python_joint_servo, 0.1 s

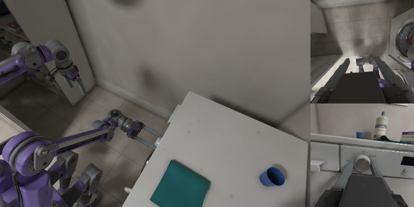R joints 1 13 125 -90 89 103, 405 -426 777, 0 -100 0, -100 0 2, 50. L joints -18 1 72 -4 77 18, 426 51 831, 0 0 -100, 0 -100 0, 80. Torso joints 27. Camera 123 -547 1527, 51 26 -82, 49 -87 3
right.servo_j([0.025, 0.234, 2.176, -1.571, 1.547, 1.800])
right.gripper.move(0.050)
left.servo_j([-0.310, 0.024, 1.253, -0.075, 1.340, 0.318])
left.gripper.move(0.080)
torso.move(0.027)

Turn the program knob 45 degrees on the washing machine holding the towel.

right.servo_j([0.024, 0.235, 2.179, -1.574, 1.550, 2.091])
right.gripper.move(0.040)
